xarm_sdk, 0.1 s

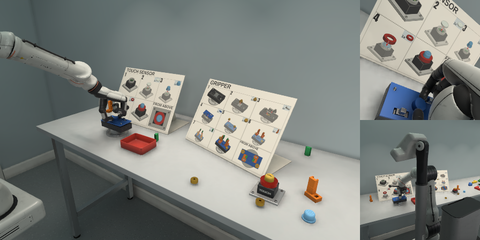R 640 -36 68, 5 -2 -100, 93 -36 6, 11, tips 25 44 154, 25 87 156, 9 64 89, -15 60 80, -31 60 72. Base. Camera -186 -874 521, 80 47 -37, 50 -87 -1
arm.set_servo_cartesian([639.9, -36.4, 67.7, 176.7, 0.0, 69.0])
arm.set_gripper_position(68)
arm.move_thumb(24.7, 43.6, 153.8)
arm.move_index(25.1, 87.2, 155.5)
arm.move_middle(9.2, 64.4, 89.2)
arm.move_ring(-14.5, 60.2, 80.0)
arm.move_little(-31.3, 59.8, 72.2)
base.move(0.0, 0.0, 0.0)

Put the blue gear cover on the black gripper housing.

arm.set_servo_cartesian([640.6, -36.1, 66.9, 176.8, 0.0, 69.0])
arm.set_gripper_position(0)
arm.move_thumb(25.2, 51.0, 151.1)
arm.move_index(26.4, 80.3, 152.5)
arm.move_middle(9.2, 64.5, 89.2)
arm.move_ring(-14.8, 60.6, 79.9)
arm.move_little(-30.8, 59.8, 72.0)
base.move(-0.1, 0.1, 0.0)
